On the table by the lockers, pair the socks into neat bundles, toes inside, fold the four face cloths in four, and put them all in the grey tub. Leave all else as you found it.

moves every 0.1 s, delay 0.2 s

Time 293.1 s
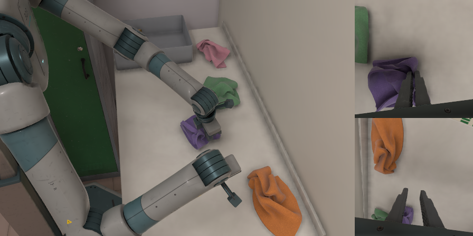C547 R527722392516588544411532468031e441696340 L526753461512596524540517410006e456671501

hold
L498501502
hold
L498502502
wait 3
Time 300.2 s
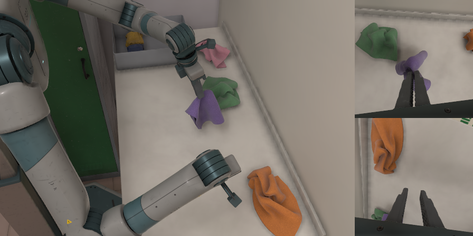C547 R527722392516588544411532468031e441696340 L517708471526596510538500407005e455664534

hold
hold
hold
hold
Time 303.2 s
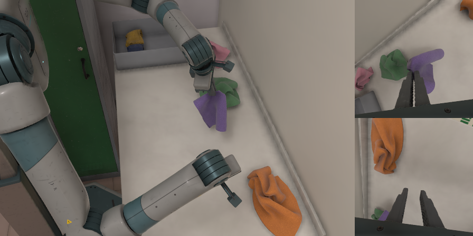C547 R527722392516588544411532468031e441696340 L528703471525591534479540411005e471639522

L511498499508519502500
L511499499508519501500
L510499498508520500500
L511499498508520498500
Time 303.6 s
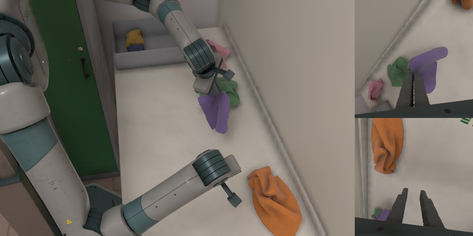C547 R527722392516588544411532468031e441696340 L532703470529588538460547422003e473635520

L510500498507521497500e502491503
L510501498507521496500e501491506
L510501498507522495500e500494508
L511501497506522494500e497501511
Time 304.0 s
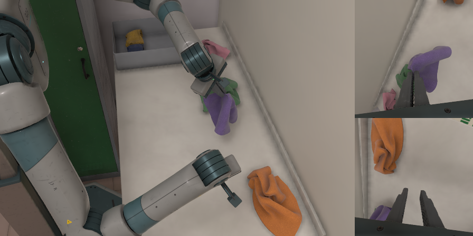C547 R527722392516588544411532468031e441696340 L536703469539584538444554437003e474633520

L511502497506522494500e496503512
L510502496506522493500
L509502497505520493500
L508502497504518493500
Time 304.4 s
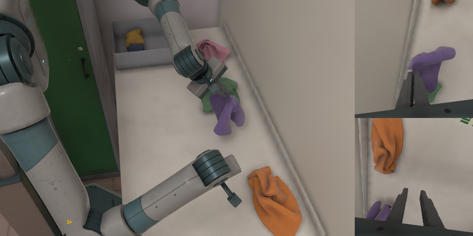C547 R527722392516588544411532468031e441696340 L540704468553578532435562456003e473632523

L507502498503515495500
L505501498503511496500
L502500499502507498500
hold
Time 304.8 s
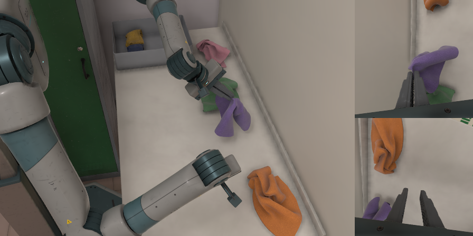C547 R527722392516588544411532468031e441696340 L543705467565573524432569474003e472632528

hold
hold
hold
hold
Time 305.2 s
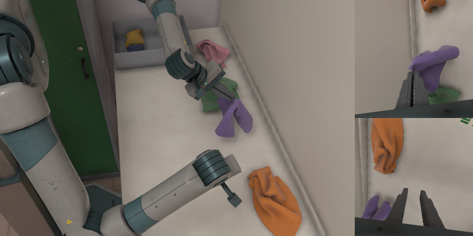C547 R527722392516588544411532468031e441696340 L544706466567571521432570479003e472632529

hold
L499498502
hold
hold
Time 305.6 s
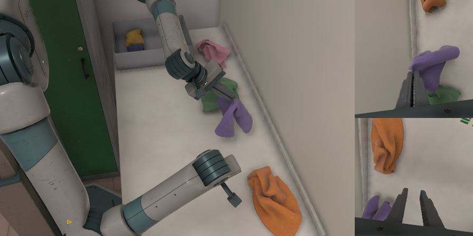C547 R527722392516588544411532468031e441696340 L544706466567571521432570479003e472632529

hold
hold
hold
hold
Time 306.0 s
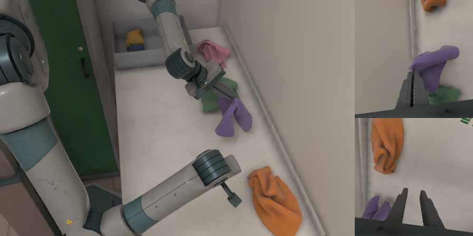C547 R527722392516588544411532468031e441696340 L544705467567571521432570479003e472631529

hold
hold
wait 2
L497507500501500498500
L496515500501500496500
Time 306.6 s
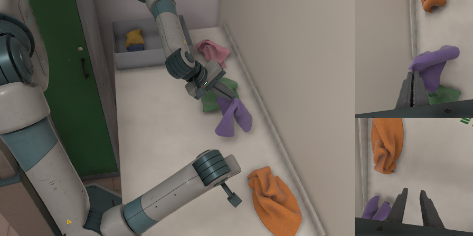C547 R527722392516588544411532468031e441696340 L544705467567571521432570479003e472631529

L493526499502500494500
L490532498503501492500e494527490
L484533495503501491500e493529488
L478531493503500492500e492529488
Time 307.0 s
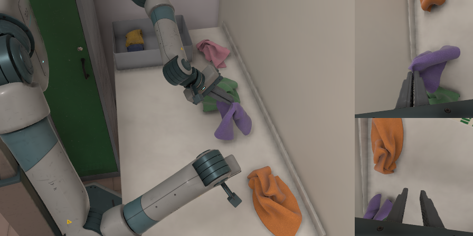C547 R527722392516588544411532468031e441696340 L543713466571567522436574480003e470638527

L471527491502500493500e491529490
L465524489502500493500e491528489
L462522488e491527488
L462523488501500496500e490526488
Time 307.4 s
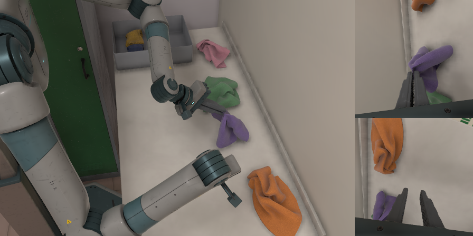C547 R527722392516588544411532468031e441696340 L535723464576560523442580482003e468647524

L463524488500500498500e489526489
L465525489498500498500e488526491
L465526489497500498500e487526493
L466527490496500498500e486526494
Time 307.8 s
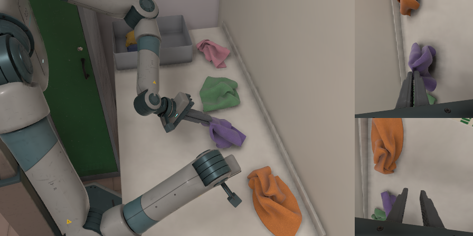C547 R527722392516588544411532468031e441695340 L524730460578558523445582483003e465653521

L467528490495500498500e485526495
L469529490494500498500e484525496
L473528491494500499500
L477526493494500499500
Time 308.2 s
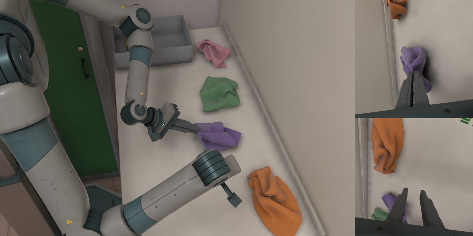C547 R527722392516588544411532468031e441696340 L512740457579558520446582478003e459664519

L482521495494500499500
L486517497
L491510499497500500500
hold
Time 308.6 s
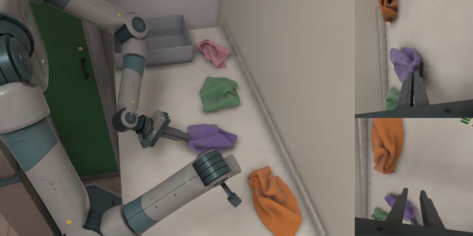C547 R527722392516588544411532468031e441696340 L506748455580558517447580473003e455669519

hold
L499499500
hold
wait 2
L498499500500500499510
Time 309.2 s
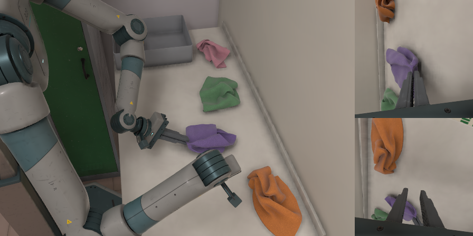C547 R527722392516588544411532468031e441696340 L505750454579559516447580472003e454671519

L496498500500500500521
R500499504 L491494499
R503499509499501499500 L486488499499500502500
R508499519497503499500 L483480500498501505500e506489511
R512499528496505498500 L483473501497501508500e509482517
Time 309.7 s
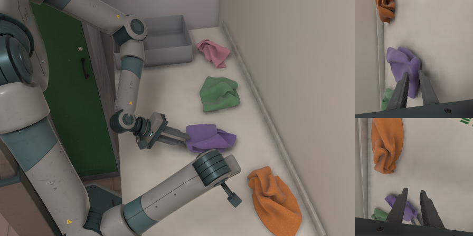C547 R527722393516588544411532468031e441696340 L504749454579559516447580472024e453671519

R514499534495505498500 L487470505496502511500e510477523
R515499535496505499500 L492471509495502512500e509474528
R514500535496505499500 L496473514494502512500e507472534
R513501534496505499500 L499474517493502512500e505470538
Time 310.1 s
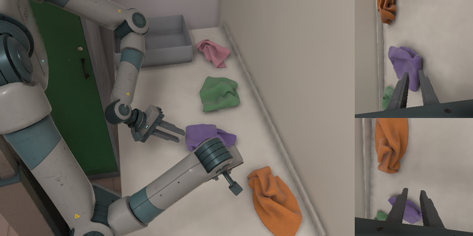C547 R531722400519590540410532470031e445697346 L499742454575565513440574471024e456667524

R512502534497505499500 L503476520491502512500e502467543
R512502533497505500500 L506477523490503512500
R511502531498505500500 L511480525490503512500
R510502528498505500500 L513483526491503511500
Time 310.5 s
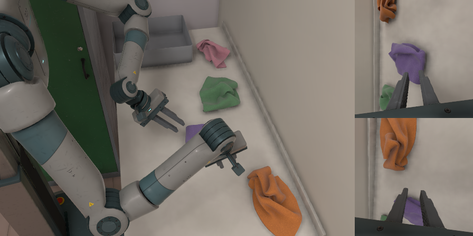C547 R536723412521591534408531474031e453698358 L499733460563577505428561467024e458654540

R507502523 L513487523492502509500
R504501517499503500500 L511490518494502507500
R502500510 L507493511496501504500
hold
